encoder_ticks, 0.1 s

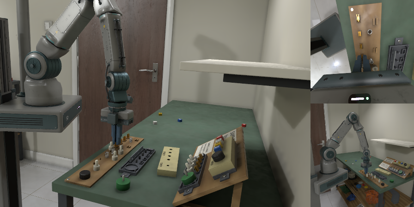R joints 16 34 -15 131 29 18 -125, 384 -180 832, 0 0 -100, 93 -37 0, 5. Torso joints 535. Base. Camera 451 -1057 1164, 8 98 -20, 100 -7 6
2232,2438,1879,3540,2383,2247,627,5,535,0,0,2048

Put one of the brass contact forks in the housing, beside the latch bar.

2226,2431,1872,3541,2379,2254,631,0,535,0,0,2048
